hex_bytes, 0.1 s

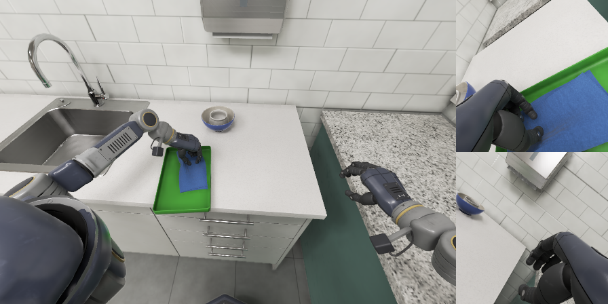R 319 435 292, -9 81 58, -13 -59 80, 31, tips 15 24 125, 21 70 125, 4 70 125, -12 71 122, -28 73 109. L -134 567 481, 2 100 0, -97 2 -25, 4, tips 16 -33 124, 16 -61 125, 6 -43 74, -10 -40 66, -22 -39 60. Camera 1497, 0 73 68, 100 0 0

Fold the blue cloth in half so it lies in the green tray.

800800800800800800AD78008008008008008008008008008008008008008008007FB7FC7C381A8087E3F2A800800800800800800800800800800800800800800800
